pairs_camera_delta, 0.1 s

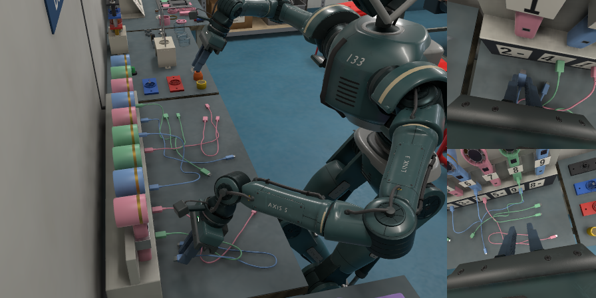R -84 -267 1382, -50 77 40, -22 -56 80, 23. L -86 235 968, -51 75 43, -15 -57 81, 16. Base. Camera 791, -1 -82 -57

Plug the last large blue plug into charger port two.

R: position x=+0 y=+0 z=+0 | L: position x=-12 y=+6 z=-9 rotation rx=-0.5 ry=-4.0 rz=-0.3 grip=-16
